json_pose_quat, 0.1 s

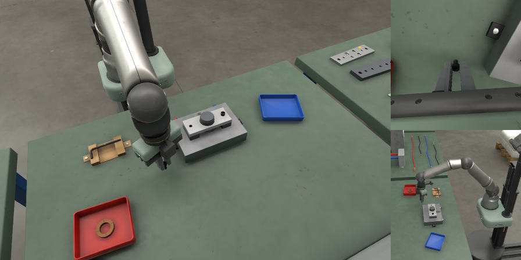R 646 6 905, 0 0 -100, -39 92 0, 12. Camera 990 -27 1443, -59 22 -77, 39 92 -4
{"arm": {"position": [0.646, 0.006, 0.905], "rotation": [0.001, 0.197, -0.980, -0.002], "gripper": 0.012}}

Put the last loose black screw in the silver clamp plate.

{"arm": {"position": [0.635, 0.023, 0.925], "rotation": [0.001, 0.369, -0.930, -0.001], "gripper": 0.000}}
